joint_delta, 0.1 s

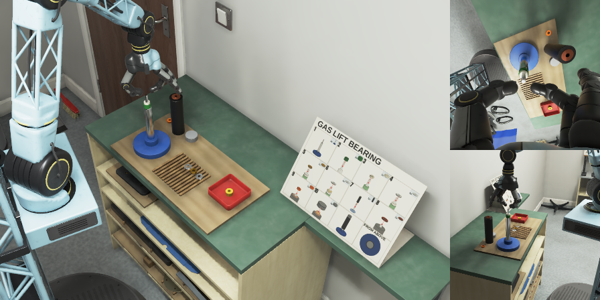R joints -35 14 1 122 0 44 43, 478 298 1068, 0 0 -100, 99 -12 0, 22, tips 0 -25 158, 30 107 169, 0 20 160, -30 107 170. Torso joints 528. Camera 26 -1191 2269, 33 64 -69, 89 -45 0

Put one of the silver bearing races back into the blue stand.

R517489496496503519473519t500491501i500515490m500510500r500514490
